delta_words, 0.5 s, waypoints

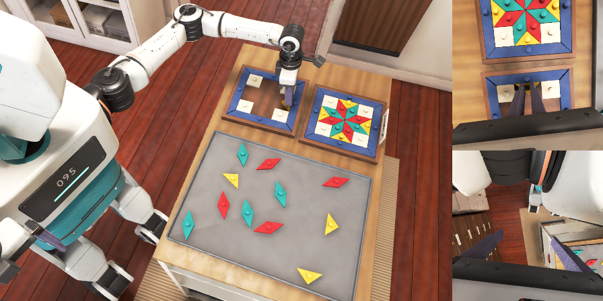R -384 710 123, 0 100 0, 56 0 83, 128. L 221 898 726, 13 99 -4, -26 0 -96, 13. Base. Camera 936, 1 86 50, 100 -1 0

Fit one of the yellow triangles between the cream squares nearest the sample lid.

R right 0 L down 1 tipaway 0 open 15 B500500500
